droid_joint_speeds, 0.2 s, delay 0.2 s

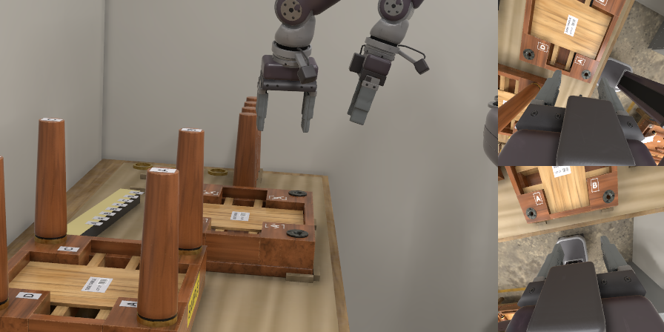R joints 9 -13 45 114 7 20 -16, 373 -225 1131, 26 0 -97, 0 -100 0, 73. L joints -24 38 18 69 17 49 -66, 518 -64 1131, 4 -26 -96, -99 -17 0, 72. Torso joints 856. Base. Camera 505 1435 1391, 5 -97 -22, -100 -6 6

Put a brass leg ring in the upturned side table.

[0.00, 0.00, 0.00, 0.00, 0.00, 0.00, 0.00, 0.23, 0.00, 0.00, 0.00, 0.00, 0.00, 0.00, 0.00, 0.23, 0.000, 0.052, -0.180, 0.01]
